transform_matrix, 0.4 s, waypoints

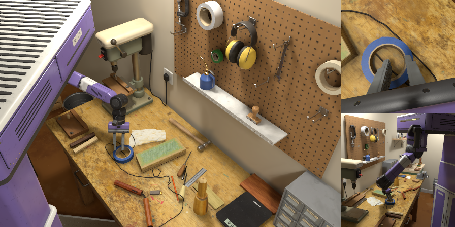R 422 -242 57, -40 1 -92, -20 97 10, 29. Camera -808 -696 1442, 74 10 -67, 13 -99 -1
matrix: -0.897 -0.199 -0.395 0.422 -0.223 0.975 0.014 -0.242 0.382 0.101 -0.919 0.057; gripper: 0.029

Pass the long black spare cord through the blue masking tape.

matrix: -0.834 -0.533 -0.140 0.418 -0.536 0.844 -0.021 -0.257 0.129 0.058 -0.990 0.055
